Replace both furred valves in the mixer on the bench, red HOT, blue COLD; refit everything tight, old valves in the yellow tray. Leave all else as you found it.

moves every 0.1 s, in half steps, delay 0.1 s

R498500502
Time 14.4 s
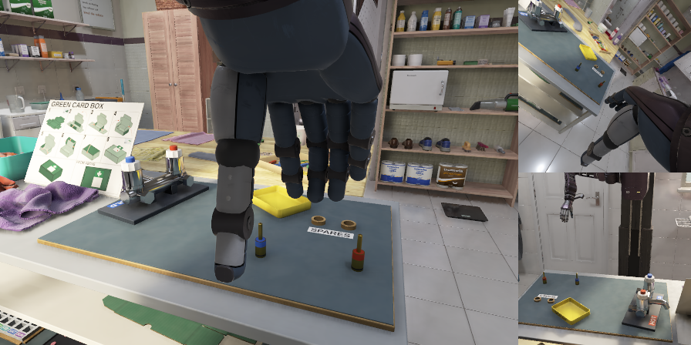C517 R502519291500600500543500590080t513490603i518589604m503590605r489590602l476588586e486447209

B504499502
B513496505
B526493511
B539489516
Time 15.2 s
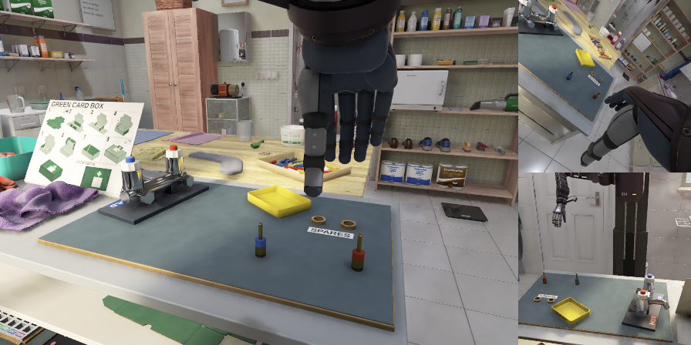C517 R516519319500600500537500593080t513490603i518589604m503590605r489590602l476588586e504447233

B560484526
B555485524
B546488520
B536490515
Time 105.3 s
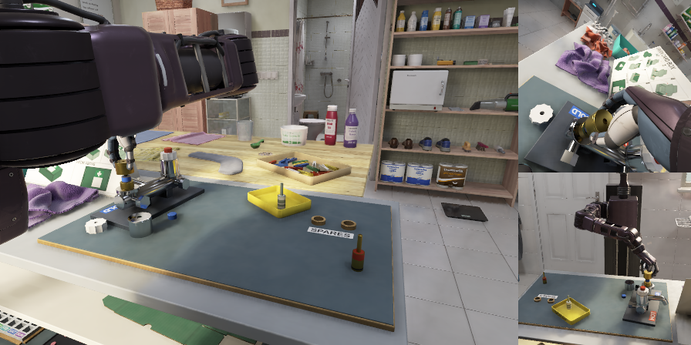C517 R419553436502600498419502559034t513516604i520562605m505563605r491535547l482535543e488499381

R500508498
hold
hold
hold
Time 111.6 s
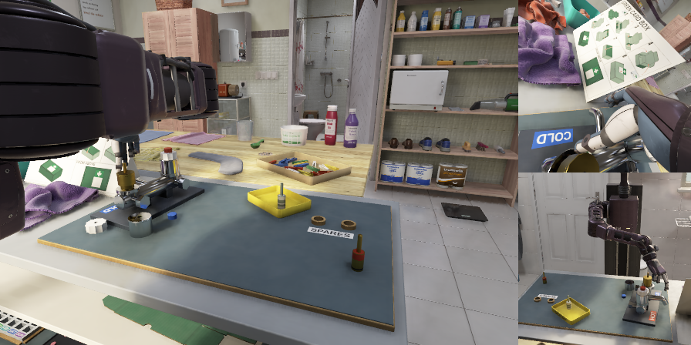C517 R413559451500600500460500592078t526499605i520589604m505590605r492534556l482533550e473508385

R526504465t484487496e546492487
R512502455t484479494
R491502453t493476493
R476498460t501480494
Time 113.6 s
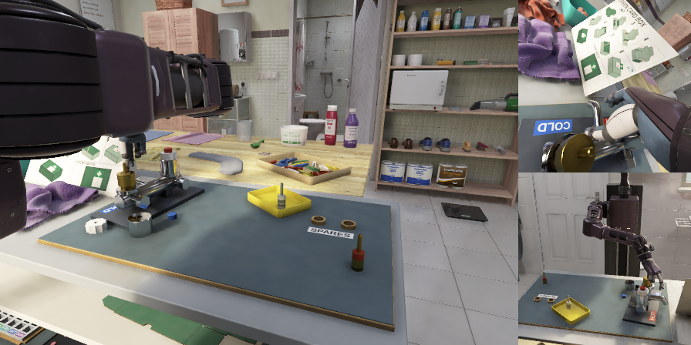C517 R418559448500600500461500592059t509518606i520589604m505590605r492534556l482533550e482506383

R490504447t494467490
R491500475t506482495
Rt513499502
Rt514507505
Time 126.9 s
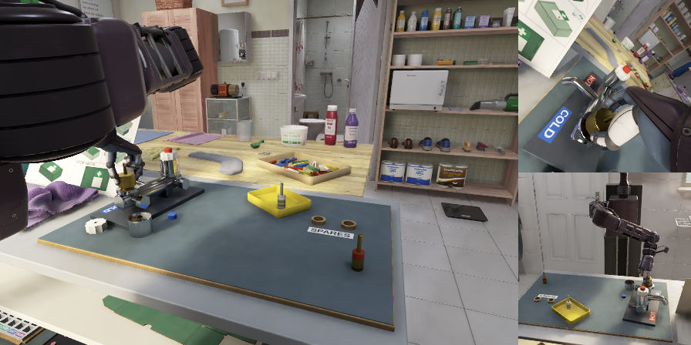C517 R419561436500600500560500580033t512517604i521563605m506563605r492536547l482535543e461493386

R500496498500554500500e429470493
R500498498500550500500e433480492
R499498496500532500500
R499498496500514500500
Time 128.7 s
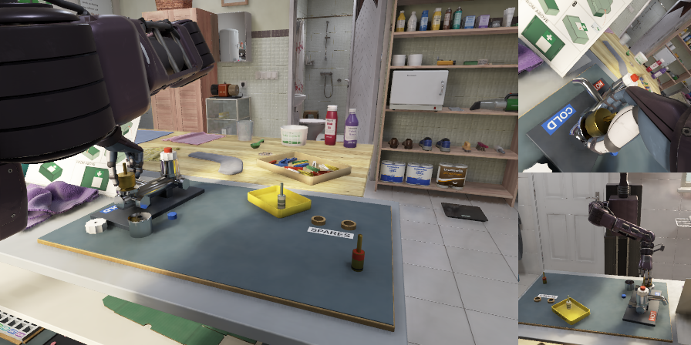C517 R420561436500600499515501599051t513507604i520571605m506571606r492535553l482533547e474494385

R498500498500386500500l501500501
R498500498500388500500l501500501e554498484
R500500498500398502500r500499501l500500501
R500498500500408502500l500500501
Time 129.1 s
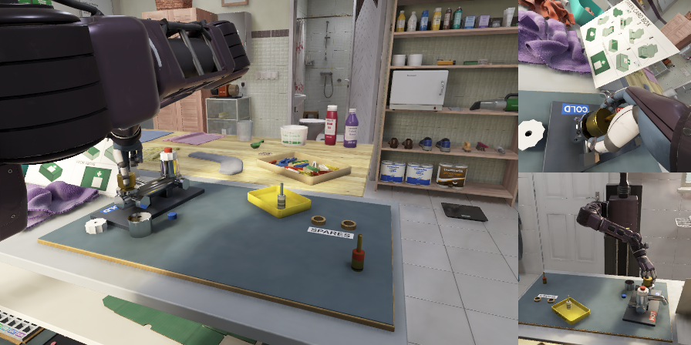C517 R420561436501600499452501588051t513507604i520571605m506571606r492535555l482533548e484494382

R498498500500422502500t500506501i500495500m499495500l500500502
R496498501500450502500
R498502498t500505500i500495500m500494500
R498502498502494500500t500504500i500495500m500494500
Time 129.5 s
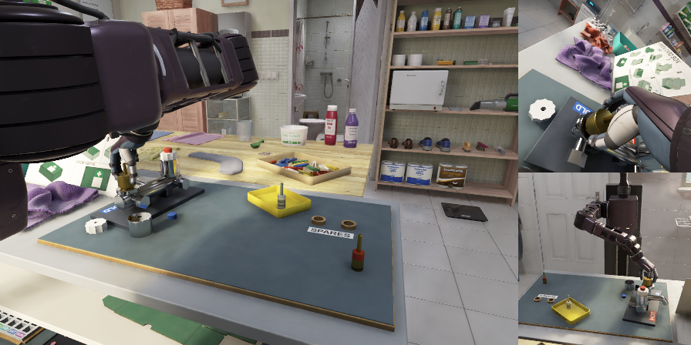C517 R420561436500600500419500559041t513513605i520566605m505566606r492534555l482533550e487499381

Rt500504500i500495500m500494500
Rt500504500i500495500m500499500
R500500498500504500500t500507498m500496498
R500500498500526500500t501522495i499490498m500489496r500500498l500500498
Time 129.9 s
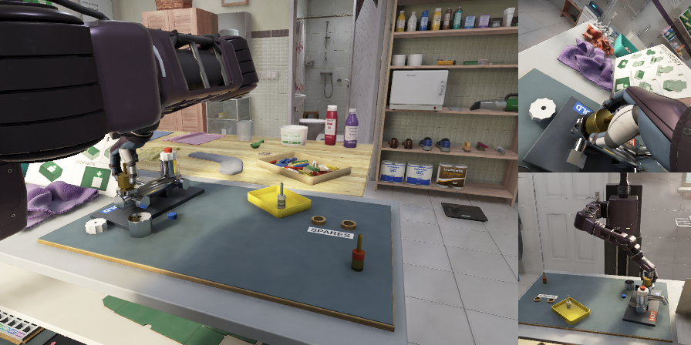C517 R419561436500600500419500559036t513515605i520563606m505564606r492534555l482533550e487499381

R500500498500550500500t503533489i498484496m500482494
R498498498500566498500t502526492i498486496m499485495r500500497l501500498e482462503
R500498498500572500500l501501498
R500498500500572500500r500500498
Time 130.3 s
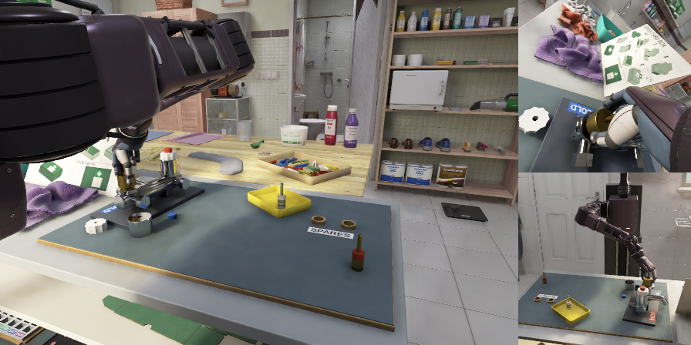C517 R419561436500600500446500584033t512517604i520562605m505564605r492534552l483533548e485493382

R500498500500568500500r500500498l500500498
R500498500500546500500t503528491i498485497m500483495r500500498l500500498
Rt503527492i498486497m500485495r500500498
Rr500500498l500500498
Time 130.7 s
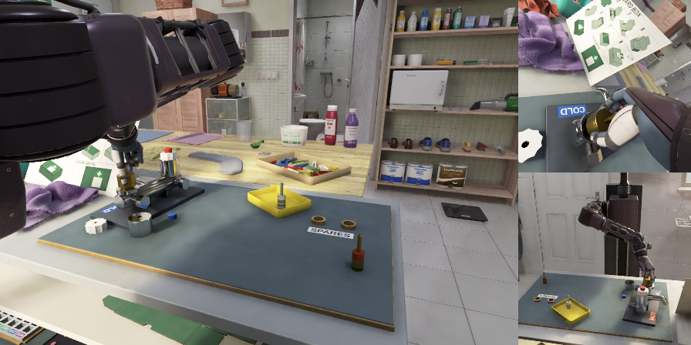C517 R419561436500600500475500597033t512516604i520562605m505563605r492534550l482534545e482494383

Rt504531489i498484496m500483494r500501498
Rt504534487i498482495m499482493l500501498
R502498498500514500500t504536486m499481493
R500498498500540500500r499501499e475498507
R500498498500560500500t504535486
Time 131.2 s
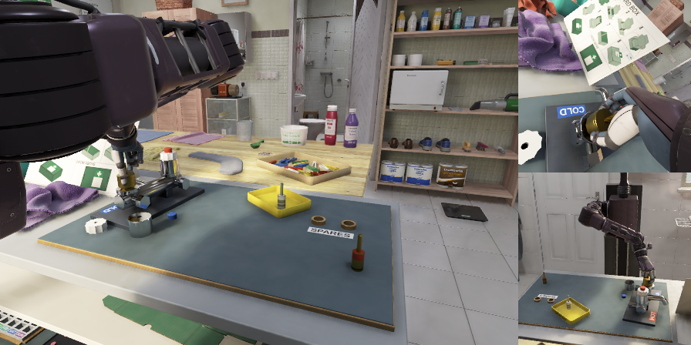C517 R419561436500600500477500597033t513517604i521562605m505563605r492534548l482535543e481494383

R502498498500568500500
R502498498500570500500
R502498498500572500500e453530511
R502498498500558500500
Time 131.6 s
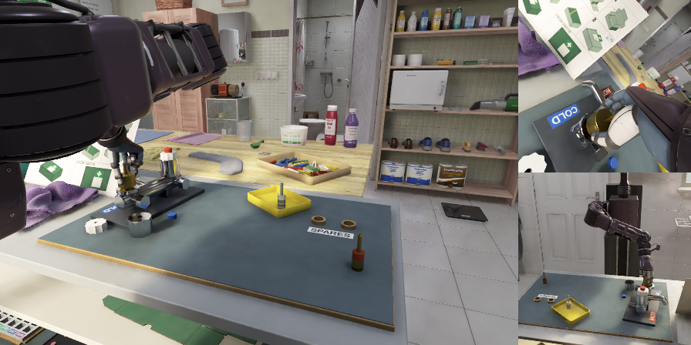C517 R419561436500600500524500597033t510517604i521561605m506563605r491535548l482535543e472496386

R503498495500534500500t509535486r500501499
hold
R505498495t513535486m498479492
hold
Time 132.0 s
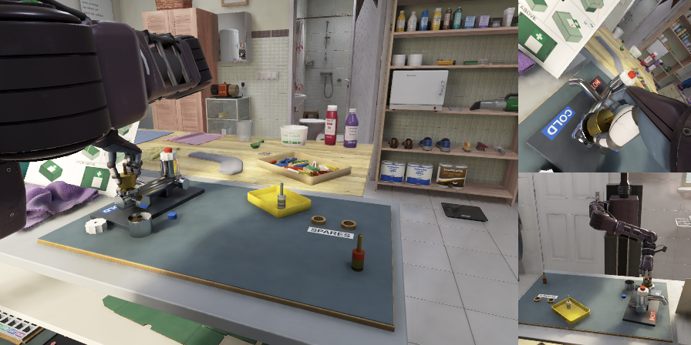C517 R419561436500600501543500590032t507517604i522561605m506564605r491536547l482535543e469498386

R505498495498506498500
R503498495498526498500t513535485i496483494e469474500
R503498495498548500500e439458501
R503498495500562500500e424448496
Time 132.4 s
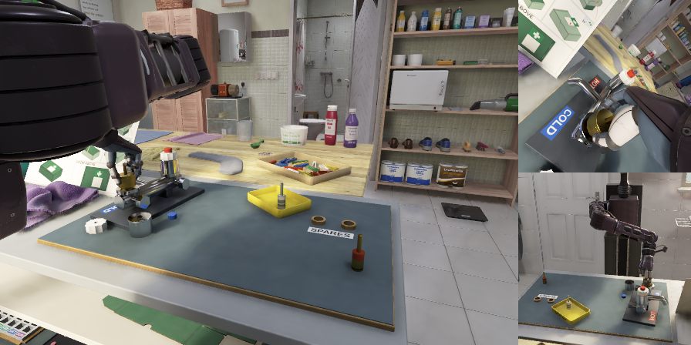C517 R419561436500600500547500588032t509517604i521561605m506564605r491536547l482535543e467497386

R505498495500562500500t514535485i496482495e422460494
R505498493500544500500
Rt518536485m498478492
hold
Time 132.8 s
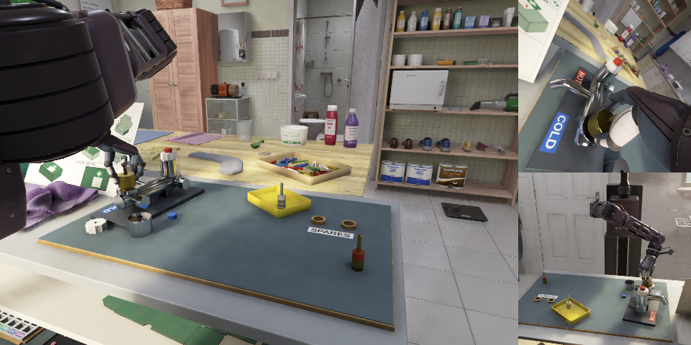C517 R419561437500600501574499568032t505518603i521560605m506565605r491536547l482535543e454490385

hold
Rt512519496i498491498m499488497
R505496493t499500500i500499500m500499500
Rt500498500i500502500m500502500
R505494493t501496500i499504500m499504500
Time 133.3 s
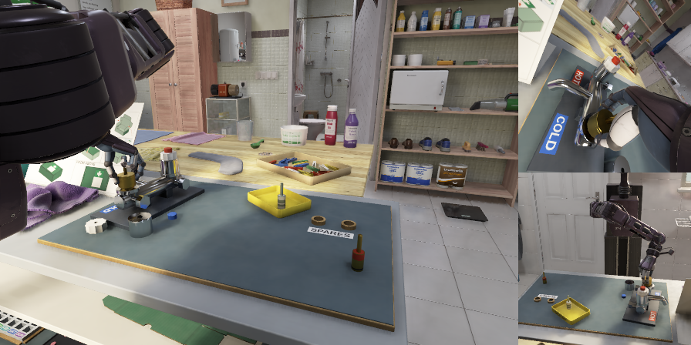C517 R419561437500600501575499566035t504516604i522561605m507565606r491536547l482535543e454490385

R503480493498504500500t503489500i499510500m499510500r500500501l500500501e495482497
R499464496t505487500i499513500r500497503l501498502e495466493
R498448498t505493501i499508500m499503500r500498505l500498504e494456491
R499442494500496500500t504496500i499504499m499501499r500499503l500499503e504452489
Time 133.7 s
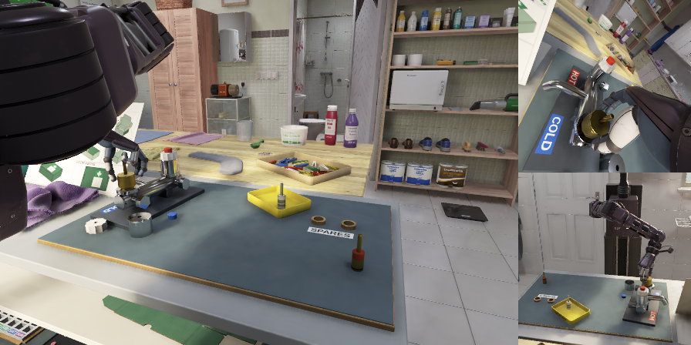C517 R420556436500600500577500564056t508505604i521573606m506575606r492534549l482534544e453484384

R509450482500486500500t503500500i499501500r500500502l500500502e528454489
R518466468500474500500t502500500r500500502l500501503e555464492
R525484459498466500500e574480494
R525496459500460500500r500500502l500500501e578494495
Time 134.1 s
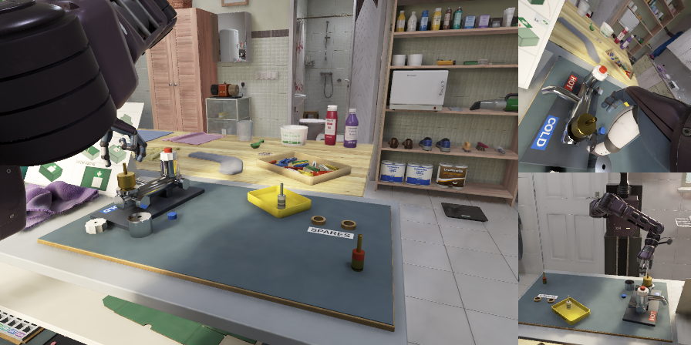C517 R422548432500600500569500573059t512504604i520575605m505575605r492534552l482534548e462477383

R523510459500458500500r500500502l500500501e576504494
R521516461500458500500e563498490
R521520461498460500500r500500502e555494488
R522522463498460500500r500500501e550492486
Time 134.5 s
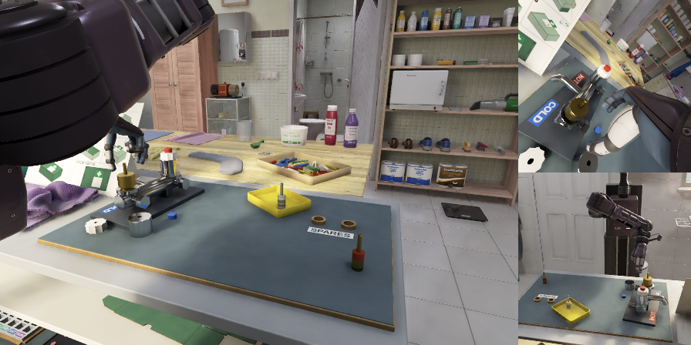C517 R426549426500600501550500587059t512504604i520575605m505575605r492534554l482534549e472477382

R520528464500458500500l501499501e551504488
R518530468500458500500
R515534471500458500500
R513536473500460500500e549530493
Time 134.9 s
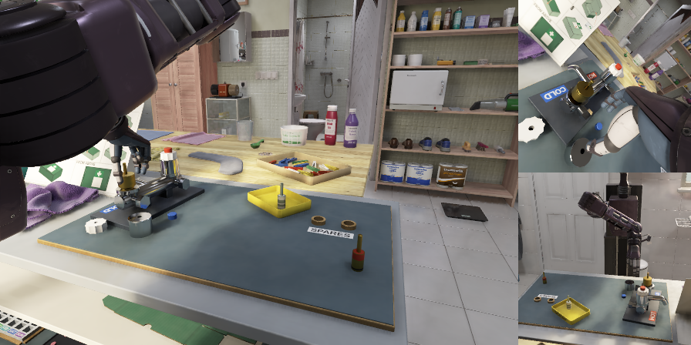C517 R430554419500600500524500597059t512504604i520575605m505575605r492534555l482533550e481477379

R512540475500460500500e553542492
R510542478498460500500e551542490
R510544480500458500500
R509544482500460500500
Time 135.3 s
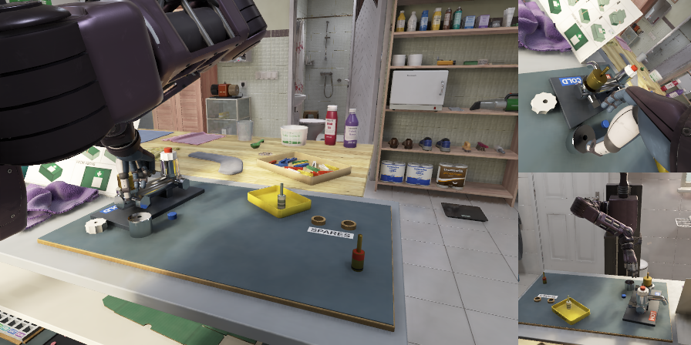C517 R433562414500600500497500600059t512504604i520575605m505575605r492534555l482533550e491484378

R505542485500470500500
R504536489500482500500
R501520496
R500508498
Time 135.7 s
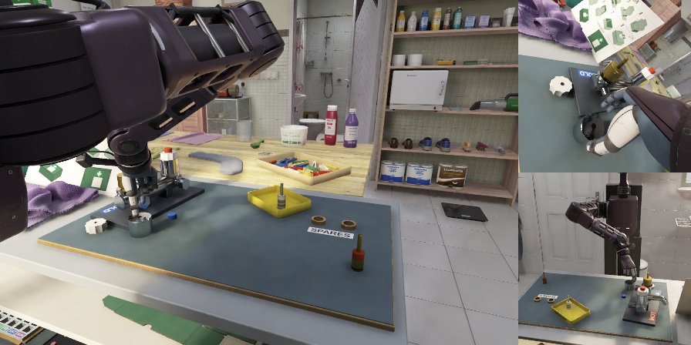C517 R434570412500600500476500597059t512504604i520575605m505575605r492534555l482533550e496490376

hold
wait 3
R496498501
hold
hold
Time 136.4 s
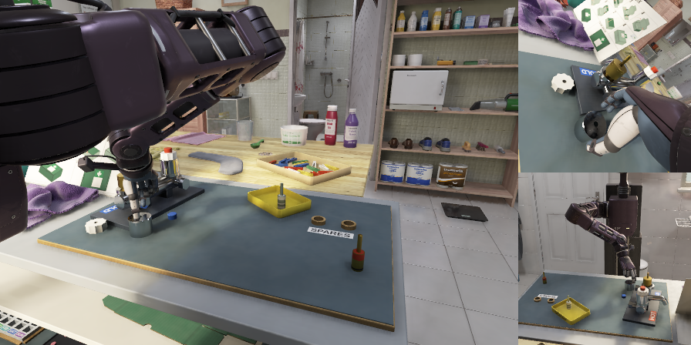C517 R434571412500600500476500597059t512504604i520575605m505575605r492534555l482533550e496491376

hold
R500514500
R500528502t500506500i500495500m500495500
R498538502
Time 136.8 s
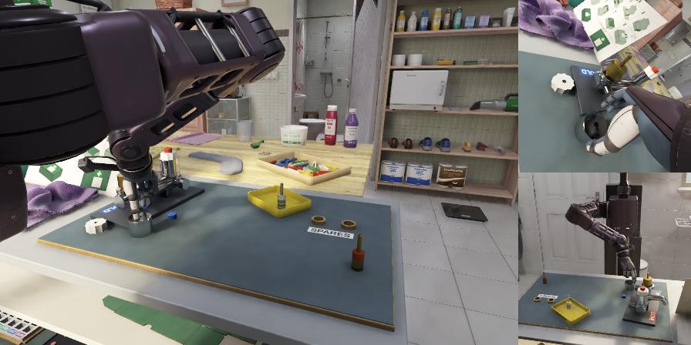C517 R434572412500600500476500597058t512504604i520575605m505575605r492534555l482533550e496491376

R498534500m500495500
R498524498t500505500i500495500m500495500
Rt500505500i500495500m500495500e494502503
Rt501500500i500495500m500498500
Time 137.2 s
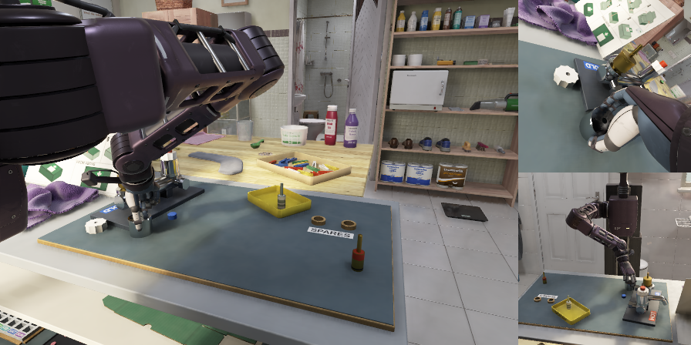C517 R434578412500600500476500597046t512510604i520569605m505568605r492534555l482533550e496497377

Rt501502500i500499500m500499500
Rt501508500i499497500m500497500r500500499l500500499
Rt501514498i499495499m500495499r500500497l500500498
Rt500515498i499494499m500494499
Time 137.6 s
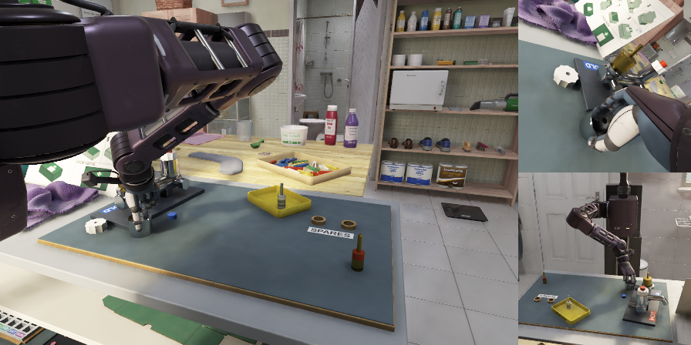C517 R434578412500600500476500597044t513511604i520568605m505568605r492534554l482533549e496496377

R498490498t500515498i500492499m500492498l501500498
R498470500r500500498l501500498
R496440503r500500498
R494408503r500500498l500500498
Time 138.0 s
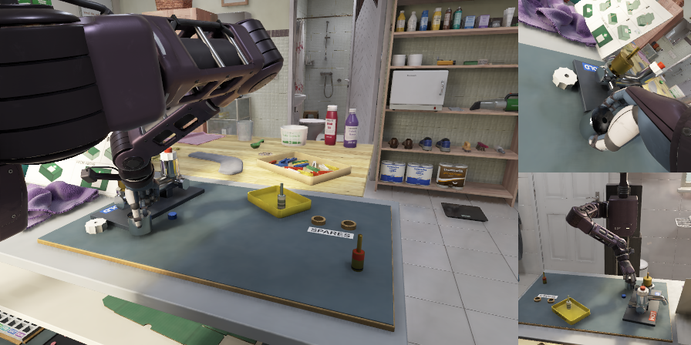C517 R434573412500600500476500597043t512511604i521567605m505567605r492533552l483533547e496493377

R489386508e494404481
R487376517i499493499m500493499r500500498l500500498e485394476
R477378531
R470384544
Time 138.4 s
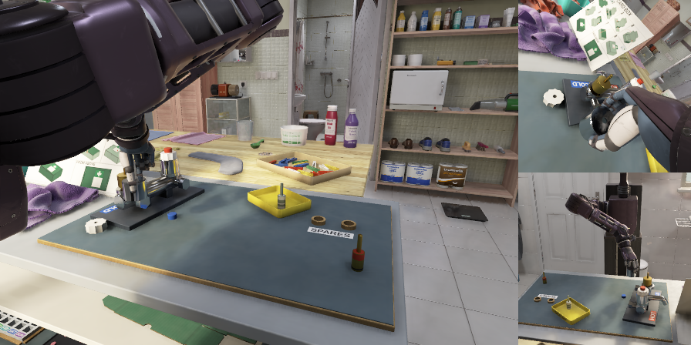C517 R432551416500600500476500597043t512511604i520567605m505567605r492533550l482533545e494474373

R457406563r500501498l500501499
R446434581e447492520
R443474586e444524535
R451512574
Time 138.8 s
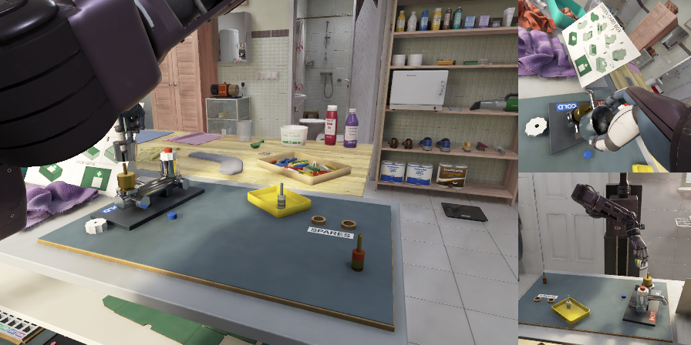C517 R423537429500600500476500597043t512511604i520567605m505567605r492534548l482534544e485470375

R467538549
R484548521r499501499l500501499
R495546505
R500540500
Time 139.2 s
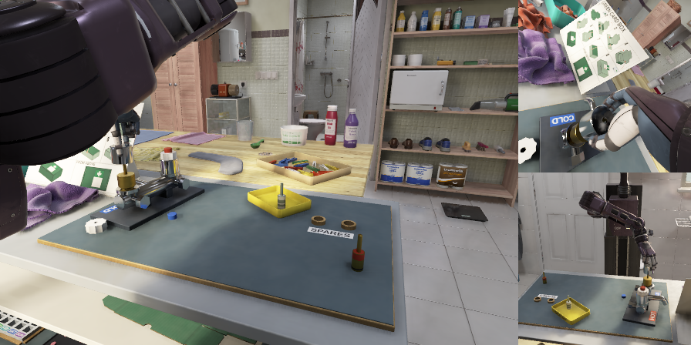C517 R419544436500600500476500597043t512511604i520567605m505567605r492535547l482535543e479476379

R500528498
R500516498
hold
hold
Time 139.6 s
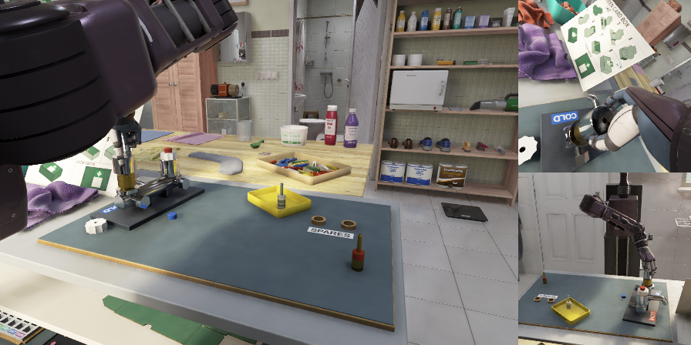C517 R419549436500600500476500597043t512511604i520567605m505567605r491535547l482535543e479480381

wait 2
R500506498500500498500
R500516498501500496500
R500520498
R498518498
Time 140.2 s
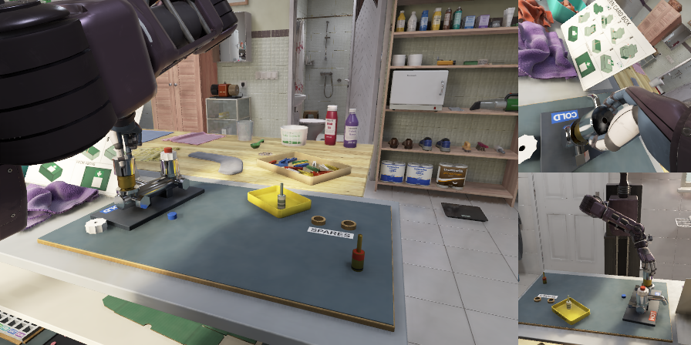C517 R420551436501600500476500597043t512511604i520567605m505567605r491535547l482535543e479480381

R498514498e505524505
R498512498e507526505
R500510498
R500510498
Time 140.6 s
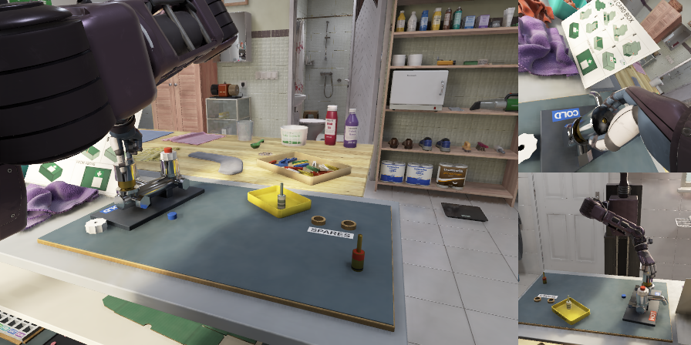C517 R420554436502600500476500597043t512511604i520567605m505567605r491535547l482535543e479484382

hold
hold
hold
R498508498
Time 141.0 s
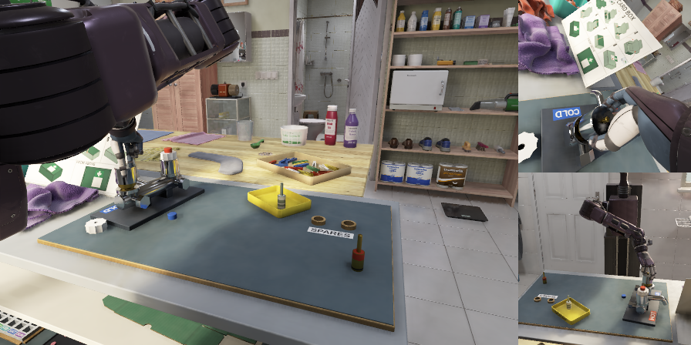C517 R420556436502600501476500597043t512511604i520567605m505567605r491535547l482535543e480486382

R498518498t501511499i499495500m500494499r500501500
R498524498t500504500i500498500m500498500
R498520498t500499500i500501500m500501500r500499500
Rt500497500i500503500m500503500r500499500
